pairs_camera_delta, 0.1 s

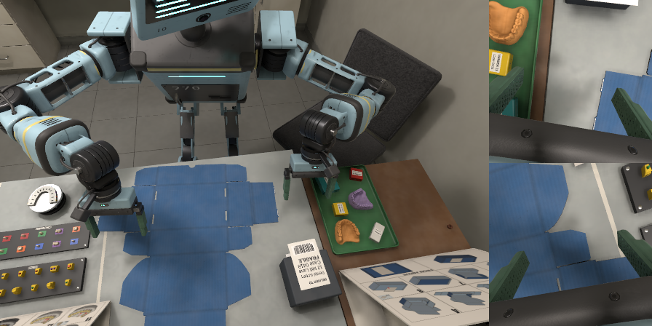R -316 172 686, 0 85 53, -100 3 -5, 110. L 177 88 763, -1 84 54, -100 3 -6, 110. Base. Camera 1607, 4 -54 -84

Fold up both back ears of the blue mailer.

R: position x=+1 y=+5 z=+4 rotation rx=+4.2 ry=-0.2 rz=+0.3 grip=-14 | L: position x=-23 y=+14 z=-3 rotation rx=+3.9 ry=-0.4 rz=+0.4 grip=-14 | base forward=+0 left=+0 turn_left=+0.0
